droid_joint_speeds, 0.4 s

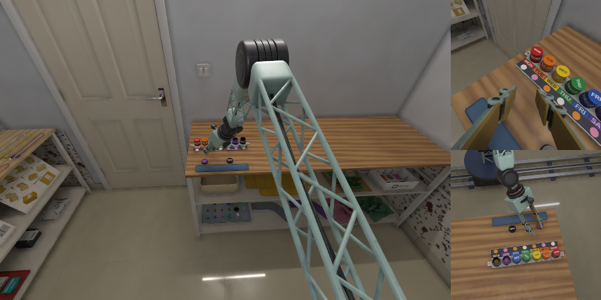R joints -7 63 83 82 18 -109, 1074 238 72, 45 37 -81, 64 -77 1, 50. Torso joints 208. Camera 65 205 870, 78 -5 -62, -6 -100 0

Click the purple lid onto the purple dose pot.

[-0.11, -0.04, 0.24, 0.86, -0.10, -0.73, 0.72, 0.000]
